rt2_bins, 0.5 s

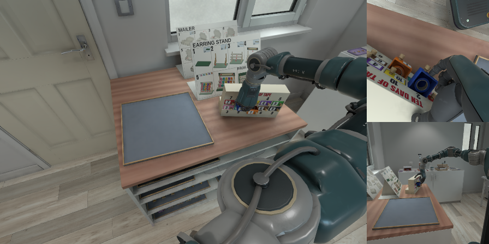R 254 -668 956, 44 -57 -70, -42 56 -72, 52, tips 15 2 124, 14 94 125, 6 43 74, -10 40 66, -21 39 59. Base. Head -50 48. Camera 100 -65 1421, 43 -51 -74, -77 -64 0

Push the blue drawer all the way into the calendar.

0 128 128 128 127 127 129 167 128 130 128 129 125 128 128 128 128 128 128 128 128 128 128 128 128 128 128 128
